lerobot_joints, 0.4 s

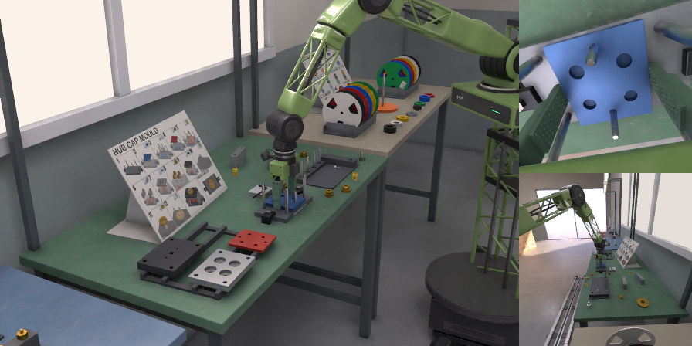R joints -11 64 85 0 31 57, 959 175 31, 0 0 -100, -72 -69 0, 92. Torso joints 816. Base. Camera 1512 1757 788, -27 -89 -37, -96 29 -2
{"j1.pos": -11.0, "j2.pos": 63.5, "j3.pos": 85.2, "j4.pos": -0.2, "j5.pos": 31.3, "j6.pos": 57.2, "grip.pos": 88, "t1.pos": 815.6, "forward.pos": 0.0, "left.pos": 0.0, "turn_left.pos": 0.0}

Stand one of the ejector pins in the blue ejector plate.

{"j1.pos": -11.0, "j2.pos": 63.6, "j3.pos": 85.2, "j4.pos": -0.2, "j5.pos": 31.3, "j6.pos": 57.2, "grip.pos": 100, "t1.pos": 815.7, "forward.pos": -0.1, "left.pos": -0.1, "turn_left.pos": 0.0}
